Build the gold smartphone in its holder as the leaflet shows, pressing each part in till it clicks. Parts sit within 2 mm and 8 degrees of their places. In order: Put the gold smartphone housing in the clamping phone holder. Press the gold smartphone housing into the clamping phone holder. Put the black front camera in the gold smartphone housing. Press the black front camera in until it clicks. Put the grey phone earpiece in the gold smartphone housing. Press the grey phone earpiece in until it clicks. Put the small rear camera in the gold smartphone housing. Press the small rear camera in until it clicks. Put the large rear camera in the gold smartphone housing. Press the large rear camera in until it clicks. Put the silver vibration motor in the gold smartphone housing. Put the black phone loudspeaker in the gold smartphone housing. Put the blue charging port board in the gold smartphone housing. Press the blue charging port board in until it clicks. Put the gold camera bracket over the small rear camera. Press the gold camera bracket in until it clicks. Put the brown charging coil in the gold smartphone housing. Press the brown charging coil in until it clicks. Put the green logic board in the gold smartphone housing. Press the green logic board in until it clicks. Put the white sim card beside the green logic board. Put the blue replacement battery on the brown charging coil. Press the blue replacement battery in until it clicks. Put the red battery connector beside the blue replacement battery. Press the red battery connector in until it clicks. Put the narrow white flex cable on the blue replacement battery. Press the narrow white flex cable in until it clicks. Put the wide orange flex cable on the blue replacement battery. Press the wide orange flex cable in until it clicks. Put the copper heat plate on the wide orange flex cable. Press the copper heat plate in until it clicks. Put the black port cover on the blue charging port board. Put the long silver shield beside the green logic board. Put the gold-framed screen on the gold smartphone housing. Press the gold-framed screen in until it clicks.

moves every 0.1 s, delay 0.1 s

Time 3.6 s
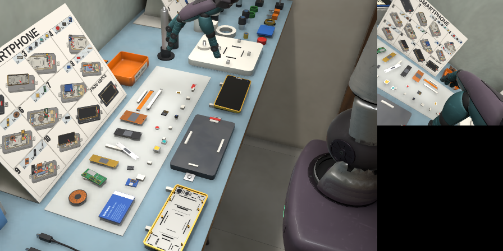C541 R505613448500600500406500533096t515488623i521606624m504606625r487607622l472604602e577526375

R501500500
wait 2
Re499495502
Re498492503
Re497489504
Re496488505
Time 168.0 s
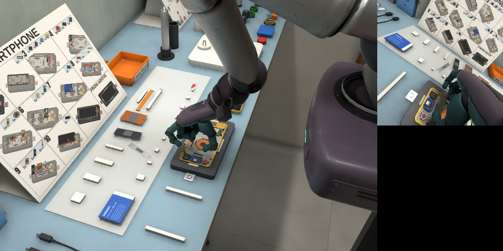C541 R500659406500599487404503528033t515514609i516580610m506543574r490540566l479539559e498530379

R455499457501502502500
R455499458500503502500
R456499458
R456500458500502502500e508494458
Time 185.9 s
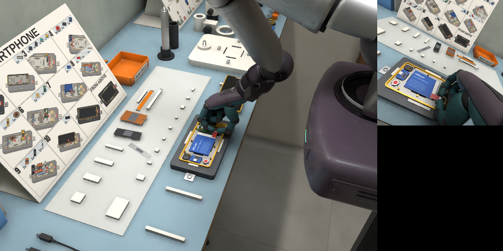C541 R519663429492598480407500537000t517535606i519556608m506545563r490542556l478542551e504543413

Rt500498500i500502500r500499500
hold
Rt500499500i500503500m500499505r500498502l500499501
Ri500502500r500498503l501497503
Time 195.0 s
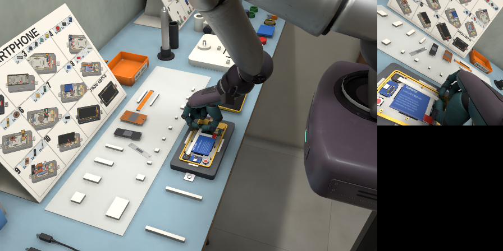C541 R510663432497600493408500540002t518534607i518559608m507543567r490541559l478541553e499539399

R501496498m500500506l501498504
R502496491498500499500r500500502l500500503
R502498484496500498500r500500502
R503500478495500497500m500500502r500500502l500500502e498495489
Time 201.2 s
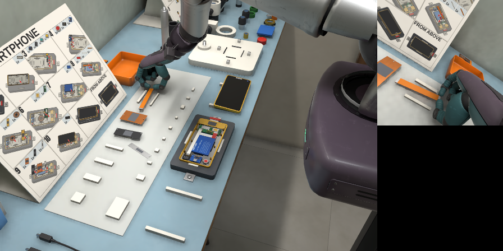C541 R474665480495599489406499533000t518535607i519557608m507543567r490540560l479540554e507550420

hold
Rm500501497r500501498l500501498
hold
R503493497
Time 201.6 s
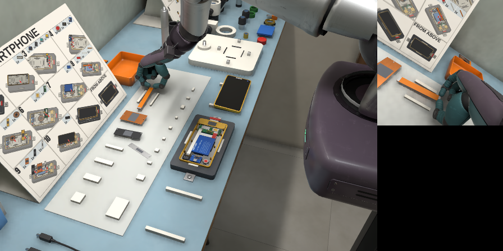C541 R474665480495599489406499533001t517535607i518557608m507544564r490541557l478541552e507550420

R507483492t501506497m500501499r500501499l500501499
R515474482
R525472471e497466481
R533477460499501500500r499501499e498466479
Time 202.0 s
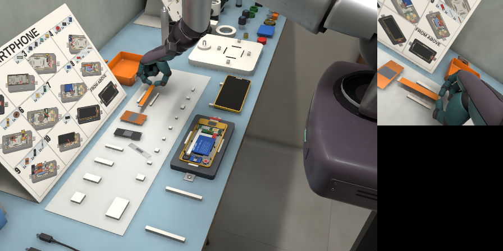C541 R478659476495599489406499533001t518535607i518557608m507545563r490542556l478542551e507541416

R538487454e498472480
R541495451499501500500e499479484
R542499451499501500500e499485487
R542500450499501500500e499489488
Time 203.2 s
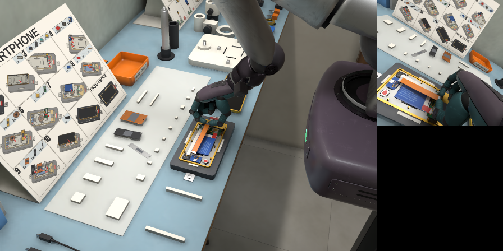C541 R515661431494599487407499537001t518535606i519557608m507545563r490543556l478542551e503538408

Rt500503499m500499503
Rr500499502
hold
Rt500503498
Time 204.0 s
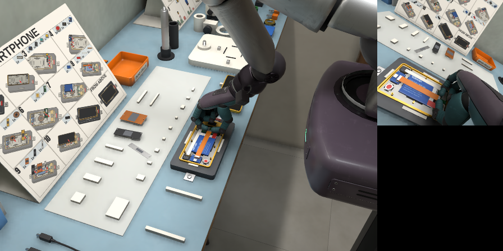C541 R516664431494599487407499537001t518535606i519557608m507544567r490541560l479541554e503540409

R501499500501499500500m500500499
R501499500r500501499
Rl500500499
Ri500496498m500501499
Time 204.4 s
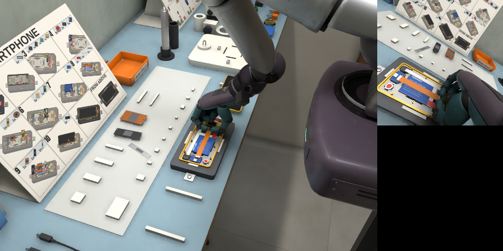C541 R516664431494599488407499536001t518535606i519557608m507544566r490542559l479541553e503540409

Rr500500499
Rt500502499i500498499
Rt501500500i501500500m500499501r500500501l500500501
Rt500498500i500502500r500500501
Rt500497500i500503500
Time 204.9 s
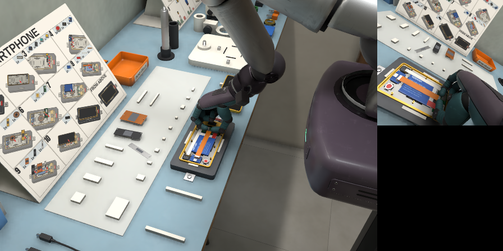C541 R516664431494599488407499536001t518534606i519557608m507544566r490542559l478541553e503540409

Rt500499500i500503500m500500502r500500501l500500501
Ri500502500m500500505r500498503l500500502
R501498500t499501500m500500506r500498504l500500503
R501494500m500500505l500500502
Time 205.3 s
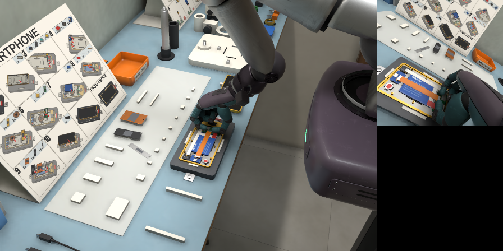C541 R516664431494599488407499536004t518533606i519560608m507543569r490541561l478541555e503540409

R501493493499500498500i499500500r500500502l500500502
R500495481499499495500m499500502r500500502
R500498471498499492500r500500502
R500500466498499491500m500500501r500500502l501500501e491488467
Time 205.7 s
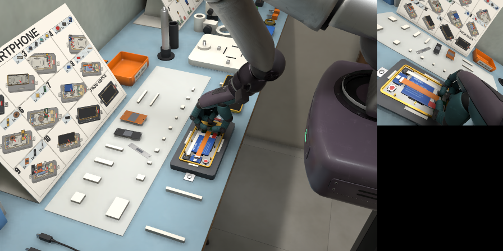C541 R516662427498599487406503535003t517533606i518561608m506543574r490540564l478541557e502536404

R500500472498500493500l501498502
R500500484499500496500
R501502494l500499501
R501505499
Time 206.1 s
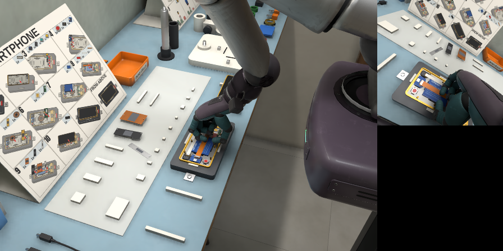C541 R516662418506599485407511535003t517533606i518561608m507543574r490540566l479539559e500534397

R501506500
R501505500
R501504500
R502503500
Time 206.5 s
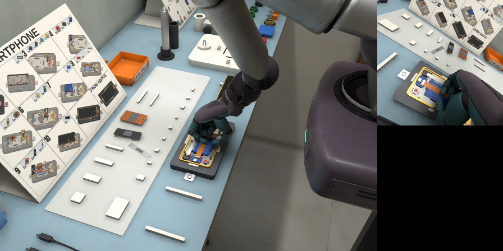C541 R515663418506599485407511535003t517533606i518560607m507543574r490540566l478539559e500536397

R502498500
R502490500i499502502
R502487500
R502490500
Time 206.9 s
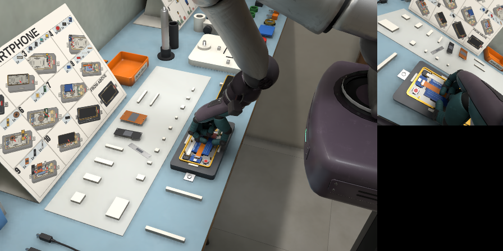C541 R516662418506599485407511535003t517534606i518561608m507543574r490540566l478539559e501533397

hold
Ri500500499
hold
hold
R493496504501493500500t499488500i498511500
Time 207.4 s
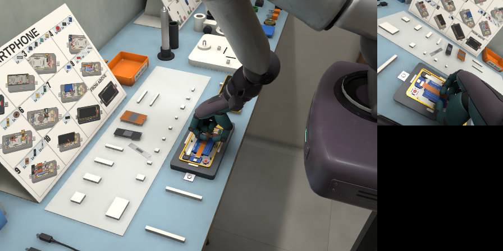C541 R516660418506599485407511535004t517533606i518561607m507543574r490540566l478539559e501532397

R484494509502485500500t499485500i498514500
R473494516503476501500t500489501e501495496
R466497521504470502500t500495500e499501498
R462499524504466503500e498506502
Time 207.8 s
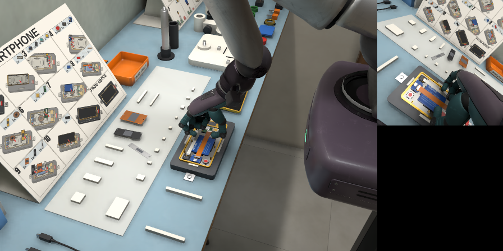C541 R509659422508599489402510515024t517520607i516574608m506543574r490540566l478539559e501530395

R461499525504464503500e498510505
R461499525503464503500e497513507
R461499525503464504500e496516507
R461499525502465504500
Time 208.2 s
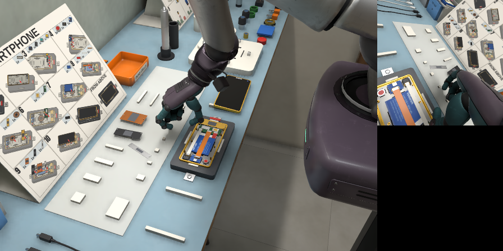C541 R494659431508600497405507470025t517519606i516575607m506543574r490540566l478539559e500535397

R461499524502465505500
R462499525502465505500
R462500525501464505500
R461500525501464505500
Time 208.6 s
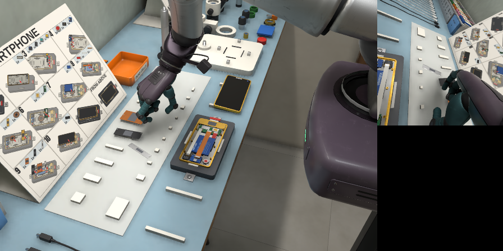C541 R479659441502600502427503431025t517519606i516575607m506543574r490540566l478539559e499543403

R462501524500466505500
R470504520500472504500
R479507514500480503500
R489505508500489502500
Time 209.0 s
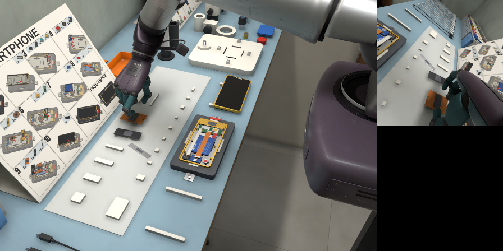C541 R466660449497600502460500408025t517519606i516575607m506543574r490540566l478539559e501556410

R495502503
hold
hold
hold
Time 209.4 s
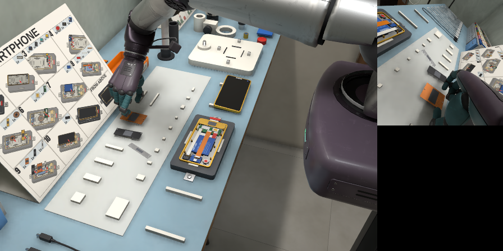C541 R464661450495600501466500406025t517519606i516575607m506543574r490540566l478539559e501558412

hold
R503503496501500508500
R505506493503501515500
R508509491504501519500
R508509491505501519500
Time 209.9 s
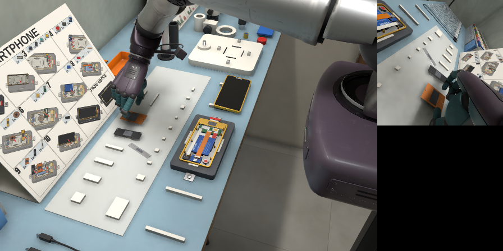C541 R465663448478597505466497406025t517519606i516575607m506543574r490540566l478539559e501554411

R506511494503501513500
R503511497
R501508499
hold
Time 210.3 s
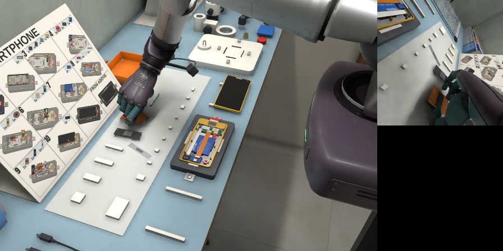C541 R465667447470595507465496406025t517519606i516575607m506543574r490540566l478539559e502554412

hold
hold
Rt500505500i500495500
hold
Ri500495500
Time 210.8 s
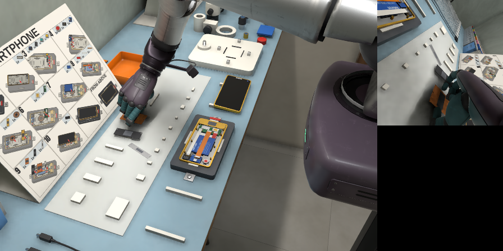C541 R465667447470595507465496406020t516522607i517572608m506543574r490540566l478539559e502554412

Rt500498500i500499500
Rt500500499i501497499m500500499r500500499l501500499
Rt500502499i501496499m500500497r500500497l501500497
Rt500504499i500496499
R501498500i500495499m500500497r500500497l500500497
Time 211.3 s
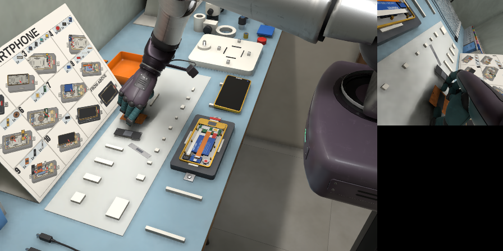C541 R465667447470595507465496406021t516521607i517571608m507543571r490540563l479539557e502554412

R501496500m500500497r500500497
R500493500m500500497r500500497l500501498
R501491499i501495498m500500497r500500497l501501498
R501493499
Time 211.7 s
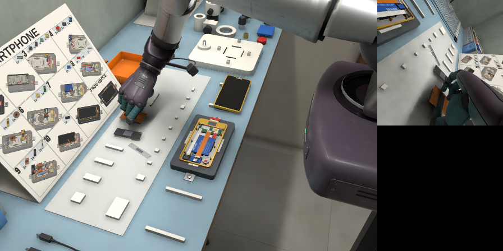C541 R465665447470595507465496406021t516521607i517571608m507544568r490540560l479540554e502553412

Rm500500497r500501498l500501498
hold
hold
R507489496m500501499r499501499
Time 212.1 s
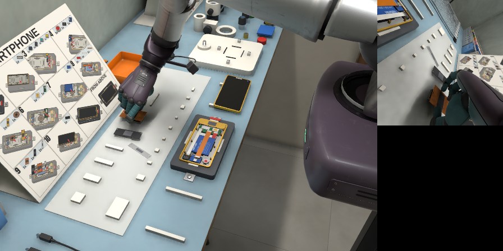C541 R465664447470595507465496406021t516521607i517571608m507544565r490541558l479541552e502552412

R515480491
R530479482501500501500
R543486473
R552494468
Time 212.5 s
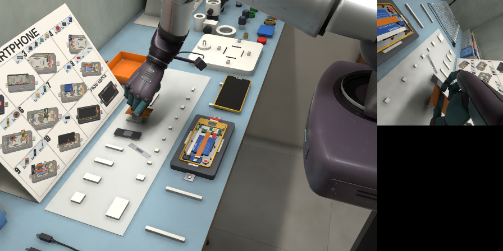C541 R474658442469595508465496406021t516521607i517571608m507544564r490541558l478541552e502543408

R555498466
R555499466
R555500467e501490495
R556501467500500500500
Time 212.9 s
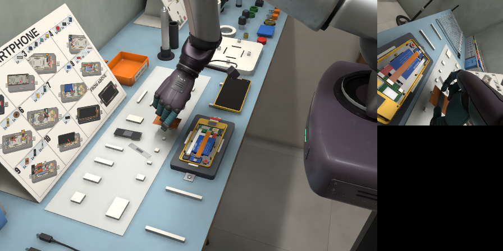C541 R494658429469595508465497406021t516521607i517571608m507544564r490541558l478541552e503536406

R553503468
R543507474
R531511482499500500500
R517513490
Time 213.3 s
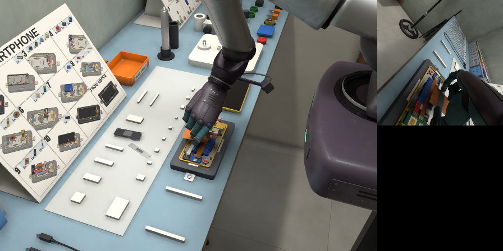C541 R511660420468594508465497406021t516521607i517571608m507544564r490541558l478541552e503537407

R507512496
R502508499
hold
hold
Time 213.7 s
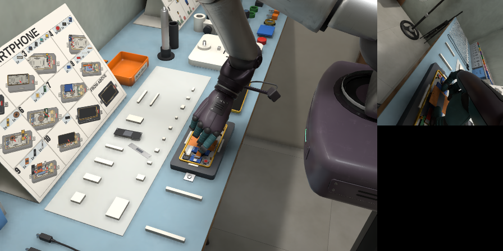C541 R512663419468595508465496406021t516521607i517571608m507544564r490541558l478541552e503540409

Rt501503499i501496499r500501500
Rt500501500i500499500
Rt500499500i500501500r500499500
Rt499496500i499503500r500499500
Rt498496500i499504500
hold
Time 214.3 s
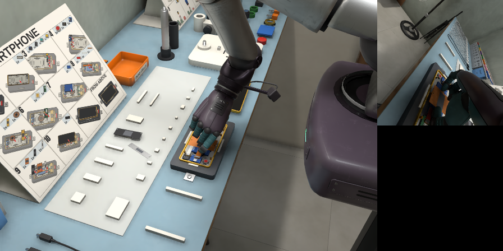C541 R512663419469595508465496406024t516520607i517573608m507544564r490541558l478541552e503540409

Ri500502500
Rt500498500
Ri500501500
R501496499t501499500
R501493500500500499500t502499500
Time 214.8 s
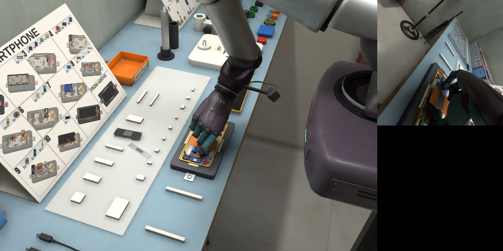C541 R512663419469595508465496406028t515517607i516575608m507544564r490541558l478541552e503540409

R501493504499500494500t501501500m500499502r500500502l500500502
R500496508499500488500m500499505
R499499510498500484500m500499507r500501504l501497503
R500500511498500482500t500501500m500500506r500500504l501498503
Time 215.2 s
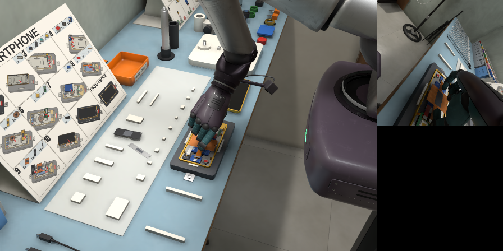C541 R512661421480598506465499406027t516517607i516575608m507543569r490541560l478540555e502538405

R500500511497500482500m500500504r500500504l501499503
R500499511498500482500r500500502l500500502
R500499511498500482500m500500502r500500502l500500502
R500500510498500483500l500500502
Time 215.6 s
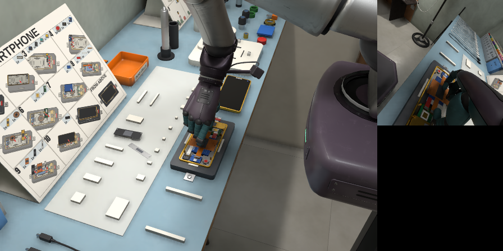C541 R513661425503600503465504406026t516518607i516575608m507543574r490541564l479539558e499540400

R500501507498500488500
R501501503r500499501
R501503500
R501505499
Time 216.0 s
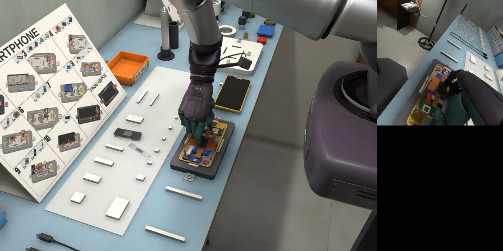C541 R513662427514599502466506406026t516518607i516575608m507543574r490540566l479539559e498543398

R501505500
R501503500
hold
R501501500
R501494500
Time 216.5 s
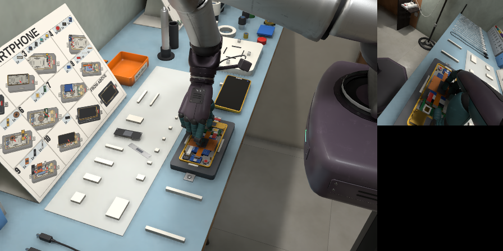C541 R513663426514599501466506406026t516518607i517575607m507543574r490540566l479539559e498544399

R501488500
R501488500
hold
hold
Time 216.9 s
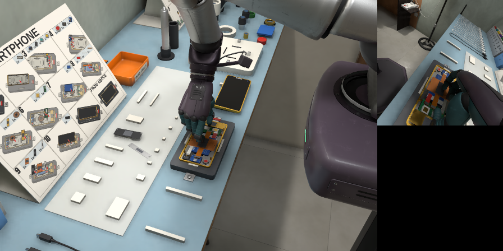C541 R513660426514599502466506406026t516518607i516576608m507543574r490540566l479539559e498541398

hold
R491497501500500501500t501505500i500495500
R479495503500499503500
R463495505500498504500i501495500
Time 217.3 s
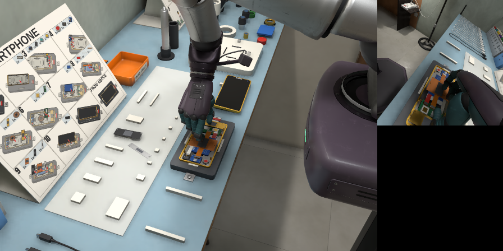C541 R510659427512599502466506406021t516522607i517572608m507543574r490540566l479539559e498541397

R453497507500497505500i501496500
R447499508500497506500
R445500508500497507500t500502500i500498500
R445499508500497507500t500500499i500498499
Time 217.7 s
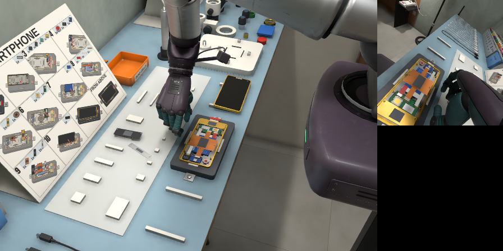C541 R491659430506600502469503405017t517524607i517568608m507543574r490540566l479539559e498542397

R445499508500496506500t500502499i500496499m500500497r500501498l500501498
R445500508499496506500t500500499i500499500m499500500r500500501l501500500
R447501507499497506500t500503499i500498499m500500499r500500499l500500499
R457504506499498506500t501501501i500502501m500500501r500500501l500500501
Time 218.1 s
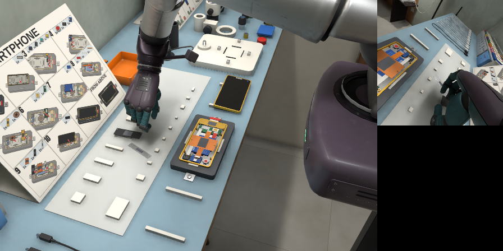C541 R473659432500600501473501404014t517525606i517566607m506543573r490540565l479539559e497548399

R470506504l500500501
R485506502500499503500
Ri500501500
hold
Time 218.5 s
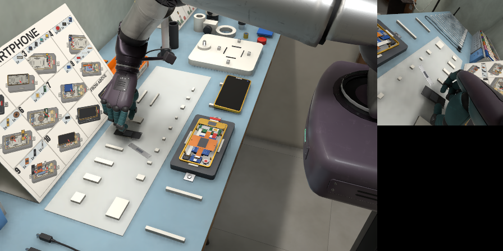C541 R462661433495600500475499403014t518526607i518567608m506543574r490540566l479539560e497552401

hold
R503503497502500507500
R506506495504501514500
R508508492505501519500
